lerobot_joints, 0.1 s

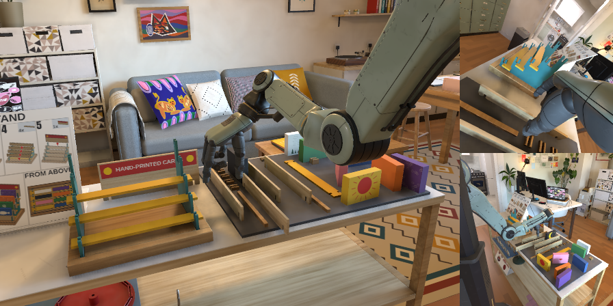R joints 56 25 78 42 -97 -78, 501 -368 80, 7 5 -100, 87 49 9, 49, tips 19 11 152, 28 106 154, 7 52 120, -13 48 80. Torso joints 674. Base. Camera 277 491 469, 21 -91 -35, -98 -22 -4
{"j1.pos": 56.0, "j2.pos": 25.4, "j3.pos": 77.8, "j4.pos": 42.1, "j5.pos": -97.1, "j6.pos": -77.8, "grip.pos": 43, "thumb_x.pos": 18.5, "thumb_y.pos": 10.9, "thumb_z.pos": 152.0, "index_x.pos": 28.3, "index_y.pos": 105.8, "index_z.pos": 153.7, "middle_x.pos": 6.7, "middle_y.pos": 52.4, "middle_z.pos": 119.6, "ring_x.pos": -13.4, "ring_y.pos": 48.5, "ring_z.pos": 79.6, "t1.pos": 673.6, "forward.pos": 0.0, "left.pos": 0.0, "turn_left.pos": 0.0}

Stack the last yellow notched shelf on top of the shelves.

{"j1.pos": 56.0, "j2.pos": 25.4, "j3.pos": 77.8, "j4.pos": 42.1, "j5.pos": -97.1, "j6.pos": -77.8, "grip.pos": 70, "thumb_x.pos": 19.5, "thumb_y.pos": -13.1, "thumb_z.pos": 148.0, "index_x.pos": 21.1, "index_y.pos": 125.1, "index_z.pos": 149.0, "middle_x.pos": 7.7, "middle_y.pos": 51.4, "middle_z.pos": 92.6, "ring_x.pos": -13.4, "ring_y.pos": 48.5, "ring_z.pos": 79.7, "t1.pos": 673.6, "forward.pos": 0.0, "left.pos": 0.0, "turn_left.pos": 0.0}
